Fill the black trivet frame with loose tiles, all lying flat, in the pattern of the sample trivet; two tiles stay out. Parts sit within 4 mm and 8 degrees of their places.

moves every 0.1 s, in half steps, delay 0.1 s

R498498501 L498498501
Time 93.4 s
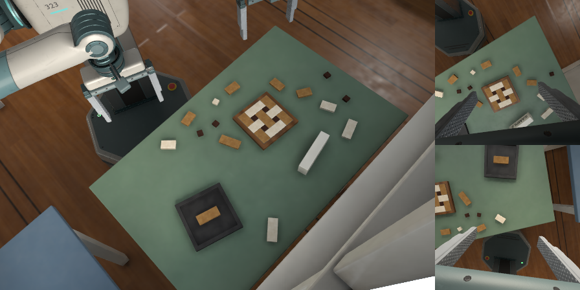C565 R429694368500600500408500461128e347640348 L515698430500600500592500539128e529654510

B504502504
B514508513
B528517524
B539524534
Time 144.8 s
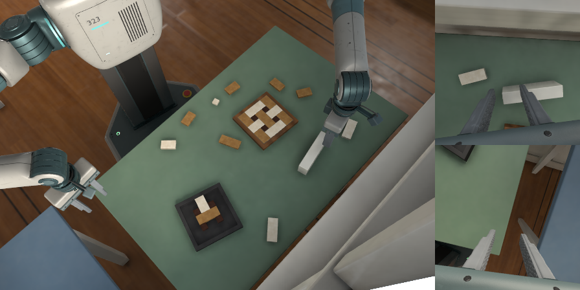C565 R389747323500600500437500422051e305672321 L565757374500600500446500416052e557673457

L594534568500484500500
L570548552
L541548531501494498500
L519538514
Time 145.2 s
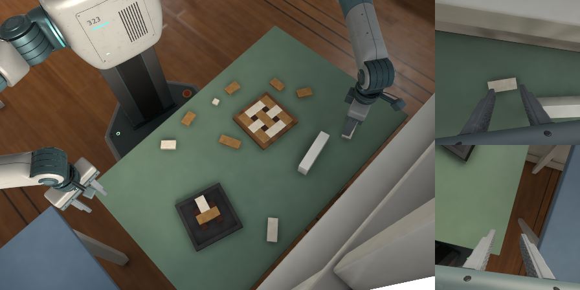C565 R389747323500600500437500422051e305672321 L581762385499600500453499412052e559676465

L507522506501498498500
L501510502
hold
hold
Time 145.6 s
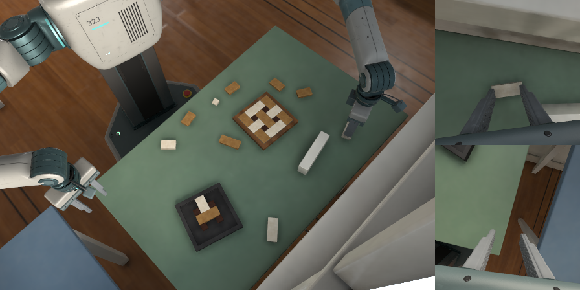C565 R389747323500600500437500422051e305672321 L582766386500600500454500411052e559679466

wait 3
L496498499
L494498498
hold
hold
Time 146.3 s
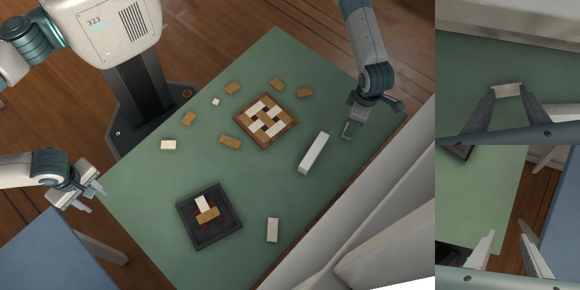C565 R389747323500600500437500422051e305672321 L582767385500600500454500411052e559679465

hold
hold
L499496502500500500534
hold
hold
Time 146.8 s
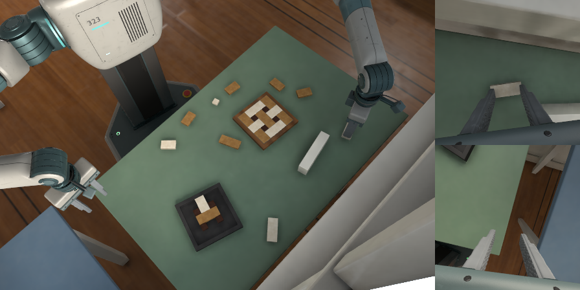C565 R389747323500600500437500422051e305672321 L582767385500600500454500411055e559679465

hold
L499504502
L501514504
L500522506
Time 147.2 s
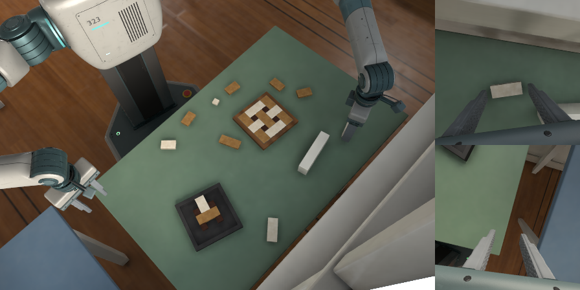C565 R389747323500600500437500422051e305672321 L582767385500600500454500411086e559679465

L498522506
L499516504
hold
hold
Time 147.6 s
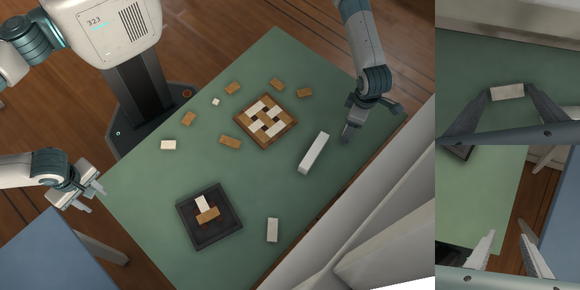C565 R389747323500600500437500422051e305672321 L582770386500600500454500411086e559680465

hold
hold
L499498502500500500477
hold
hold
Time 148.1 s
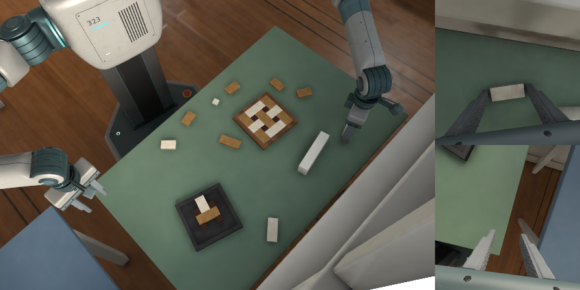C565 R389747323500600500437500422051e305672321 L582771386500600500454500411069e559681465

hold
L498490501
L498476501e499486498
L496450499e499474496
L494422498500498500500e499464504
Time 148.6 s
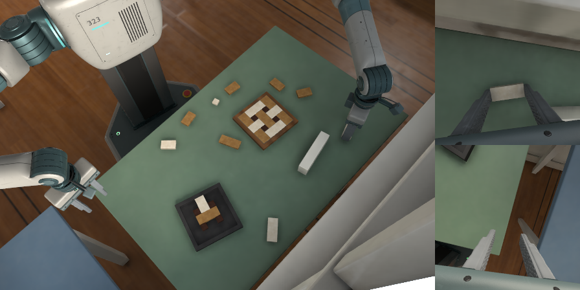C565 R389747323500600500437500422051e305672321 L582770386500600500454500411069e559680466

L475414486500492500500e497462495
L441428466500484500500e495466475
L410454446500476500500e491474460
L389476433500472500500e488480442
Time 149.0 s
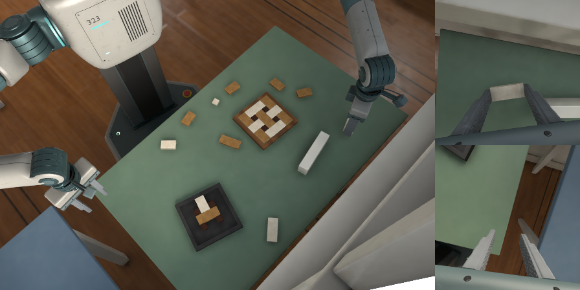C565 R389747323500600500437500422051e305672321 L579758384500600500457500410069e559674466

L380488428500468500500
L378494426499468502500
L376496425499468502500
L376498425499468502500e474494413
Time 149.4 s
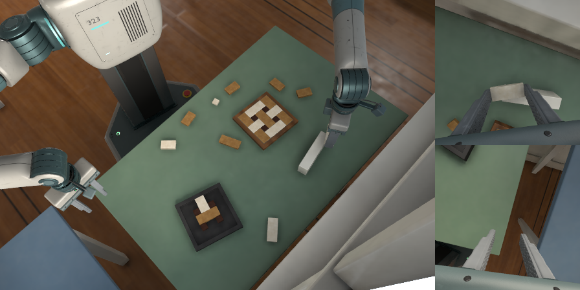C565 R389747323500600500437500422051e305672321 L561755373501600500473500404069e557671457

L376498427500468500500e470492412
L376498427500468500500e465490408
L376498427500468500500e461496407
L378498426499468502500e456498403
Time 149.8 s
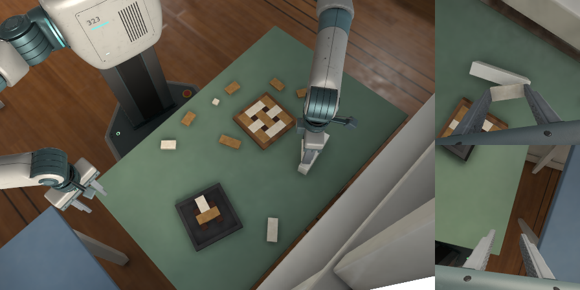C565 R389747323500600500437500422051e305672321 L541755360501600500490500400069e553670443

L378498426499468502500e452500404
L378498426499468502500e446500402
L376498427498468499500e439498402
L376498427498466499500e434502401
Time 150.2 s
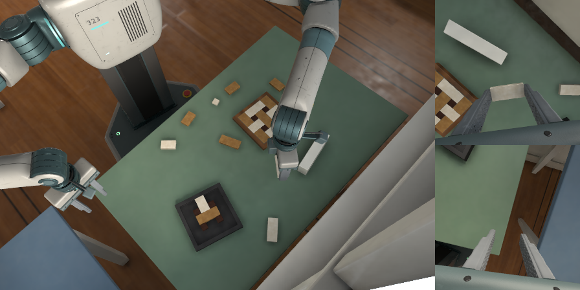C565 R389747323500600500437500422051e305672321 L521755348500600501509501400069e545669428

L378498428498466499500e429502403
L378498426499468502500e422506404
L380504428499468502500e417508406
L380510428499468502500e412514409
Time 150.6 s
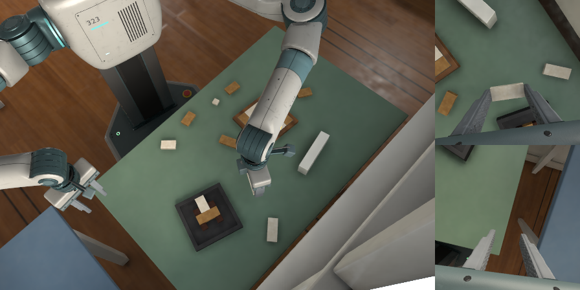C565 R389747323500600500437500422051e305672321 L501755336500600500527500404069e534669412

L392524436498472499500e416522418
L413540449498478499500e426532432
L443546466498484499500
L470542483
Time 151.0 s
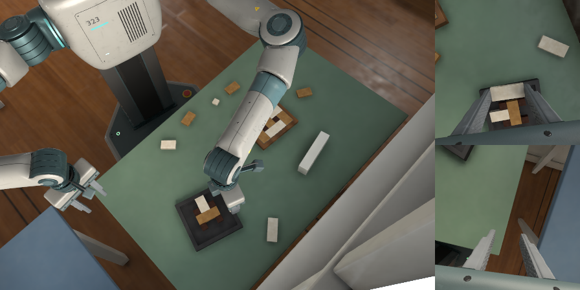C565 R389748323500600500437500422051e305672321 L482760324501600501543501410069e519673397

L489528495
L498514501
hold
hold
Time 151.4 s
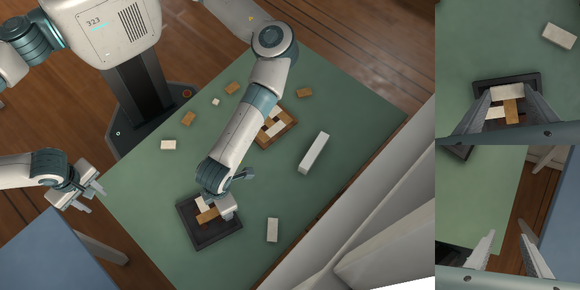C565 R389747323500600500437500422051e305672321 L480765322500600500546500411069e518675396

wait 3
L501498502
L503498503
hold
hold
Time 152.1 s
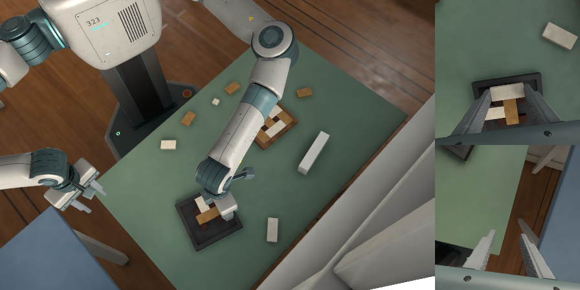C565 R389747323500600500437500422051e305672321 L480765322500600500546500411069e518675396

L501498504
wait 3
L499500502
L499504502
L499506502
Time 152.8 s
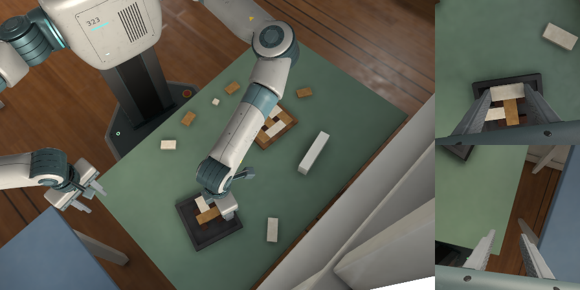C565 R389747323500600500437500422051e305672321 L480765323500600500546500411069e518675396

L499506502
L498504501
L496504501
L498506501
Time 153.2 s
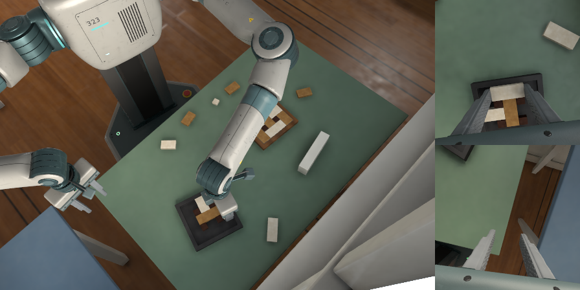C565 R389747323500600500437500422051e305672321 L480767323500600500546500411069e518676396

L499508502
L501508502
L501508502
L499506502
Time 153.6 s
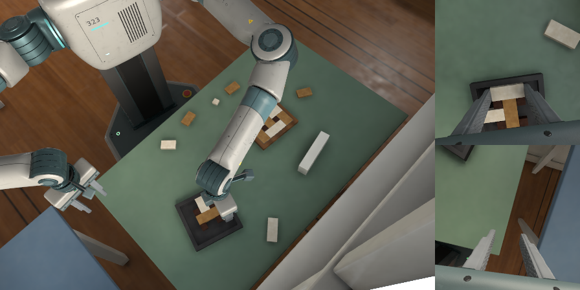C565 R389747323500600500437500422051e305672321 L480768322500600500546500411069e517677396

hold
hold
L499500502500500500516
hold
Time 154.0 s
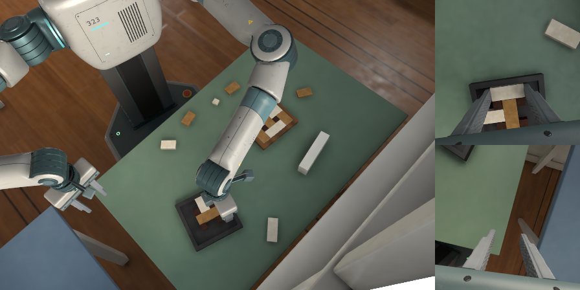C565 R389747323500600500437500422051e305672321 L479769322500600500546500411069e517678395

hold
hold
L501494502
L501482502
L506470502500502500500
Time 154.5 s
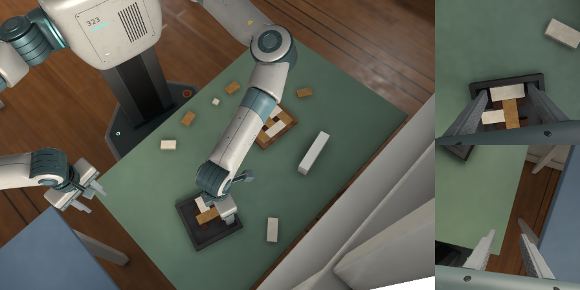C565 R389747323500600500437500422051e305672321 L479769322500600500546500411085e517678395

L525462493500512500500
L549462481500524500500
L576472469500534500500e500502500
L591482461500542500500e495510496
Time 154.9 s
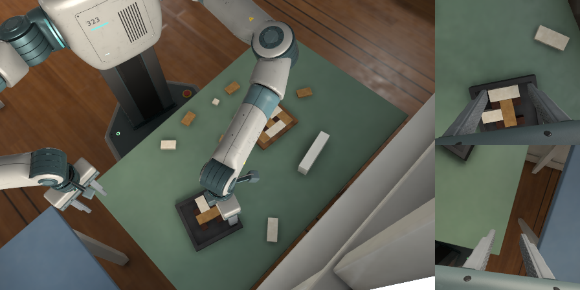C565 R389747323500600500437500422051e305672321 L484763320500600500539500408085e518676396

L600492459498546499500e492516491
L602496458498548499500e485520487
L603498456498548499500
L601500457498546499500
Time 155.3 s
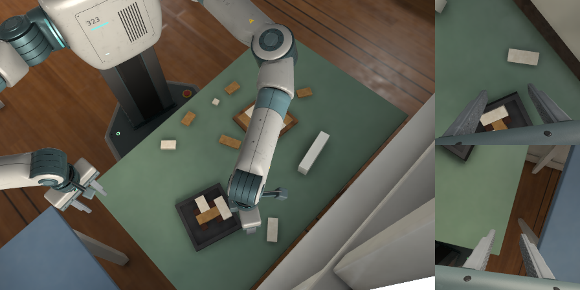C565 R389747323500600500437500422051e305672321 L500762313500600501515501401085e517677396

L591508462498542499500
L576516469499534498500
L551520482499522498500
L525522493499512498500
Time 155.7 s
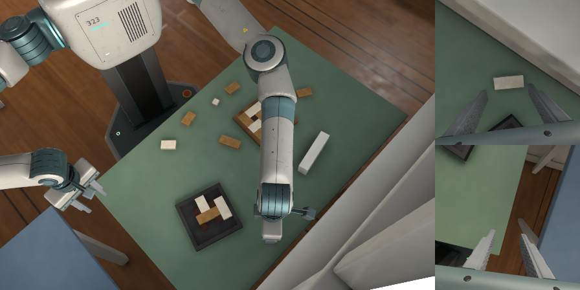C565 R389747323500600500437500422051e305672321 L514764307499600501492500400085e512682392

L509516498
hold
hold
hold
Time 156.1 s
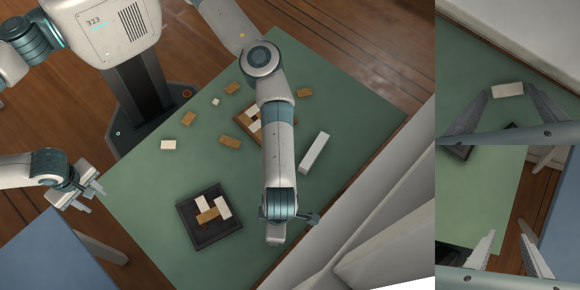C565 R389747323500600500437500422051e305672321 L516767306500600500489500401085e510685390

hold
hold
hold
L498498506
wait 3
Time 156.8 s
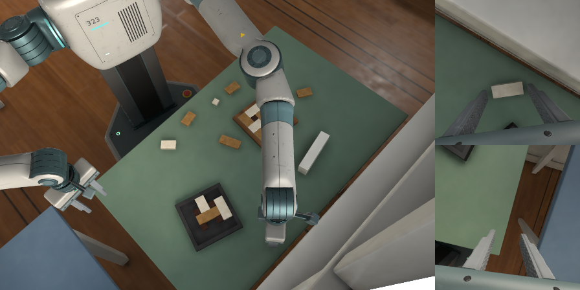C565 R389747323500600500437500422051e305672321 L516767306500600500489500401085e510685390

L499508504
L499518504500498500500
L499524504
L499520504
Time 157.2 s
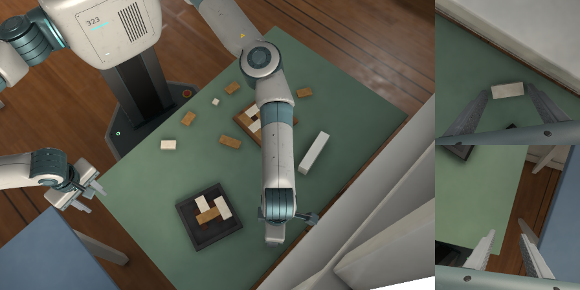C565 R389747323500600500437500422051e305672321 L516769306500600500489500401085e510686390

hold
L501504504
hold
hold
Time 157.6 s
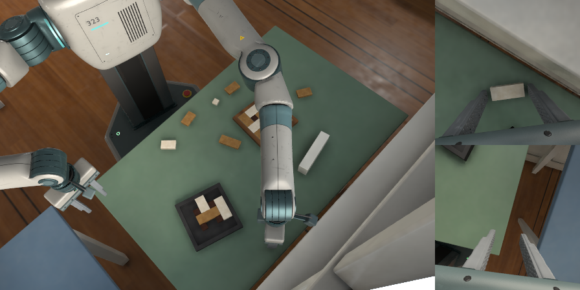C565 R389747323500600500437500422051e305672321 L515771306500600500490500401085e509688390

hold
L501498504500500500478
hold
hold
hold
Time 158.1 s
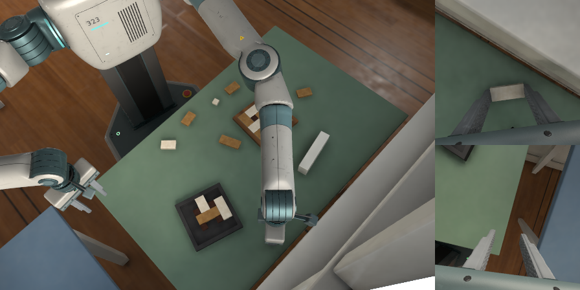C565 R389747323500600500437500422051e305672321 L516771306500600500490500401069e509688390

L499494504
L499482504
L495468503
L474450505500492500500
L445440509500484500500e506458502
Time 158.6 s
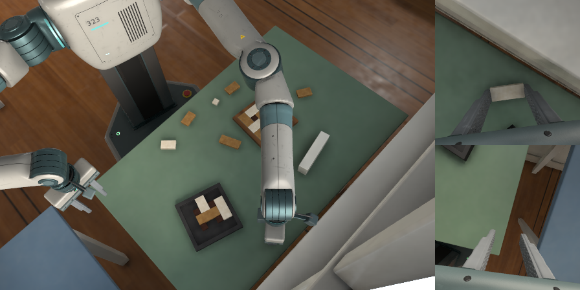C565 R389747323500600500437500422051e305672321 L515768306500600500490500401069e509687390

L411448511500476500500e506456502
L385462514499468502500e495460496
L366480514499464502500
L360488514499460502500
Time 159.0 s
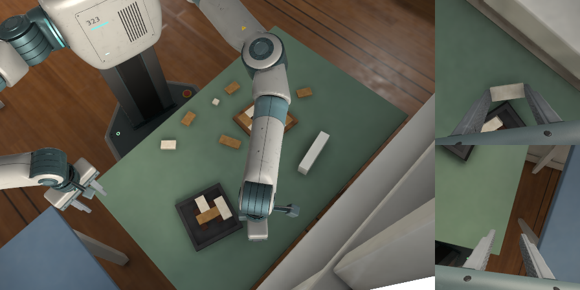C565 R389747323500600500437500422051e305672321 L501761307501600500504500400069e511680391

L357496516501460502500
L357498516501460502500
L359500516501460502500e450492472
L362502515500462500500
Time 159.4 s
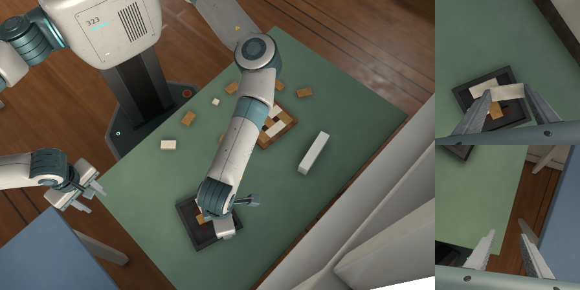C565 R389747323500600500437500422051e305672321 L479760309500600500526500403069e507677389

L377510513500466500500
L398518511500472500500
L435524508499482502500
L467524505499490502500
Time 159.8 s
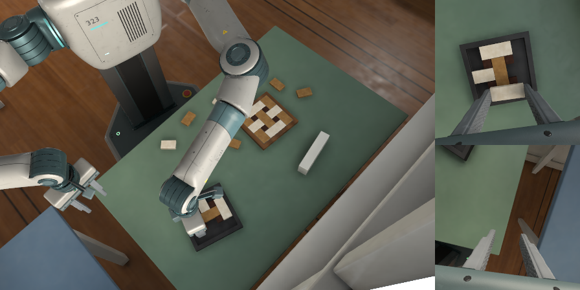C565 R389747323500600500437500422051e305672321 L458763310501600500544500410069e498677384

L488516505
L499508504
hold
hold
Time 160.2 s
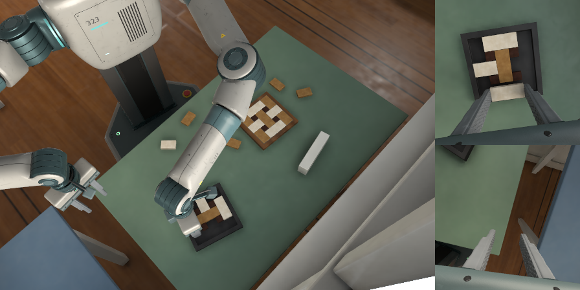C565 R389747323500600500437500422051e305672321 L457765311500600500546500411069e497678384

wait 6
L501498502
L501500502
L503504503
L501506502
L503506503
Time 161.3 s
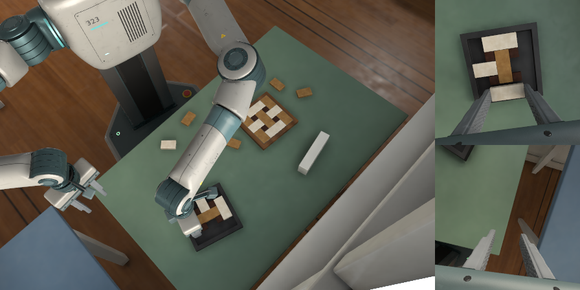C565 R389747323500600500437500422051e305672321 L457766311500600500546500411069e497679384

L505504506
L505504506
L503504505
L501506502
